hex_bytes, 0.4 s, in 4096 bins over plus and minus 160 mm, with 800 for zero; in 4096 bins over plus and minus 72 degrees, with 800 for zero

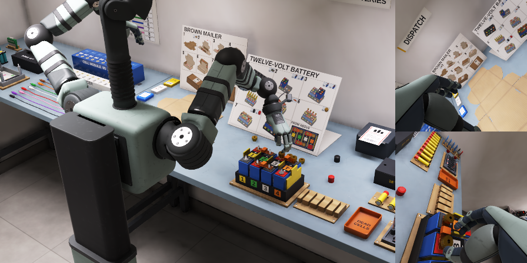R 230 941 1511, 1 100 0, 33 0 -94, 31, tips 13 18 105, 20 61 105, 5 61 105, -8 34 55. L -279 687 1843, 0 100 0, -63 0 -78, 81, tips 13 10 103, 18 -89 104, 3 -89 105, -11 -90 102. Base. Camera 1087, -3 50 87, 100 6 0

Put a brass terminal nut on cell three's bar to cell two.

A8D67187B8027FF4AF9F48008008008008008008008008008008008008008057FE800800800000800800800800800800800800800800800800800800800
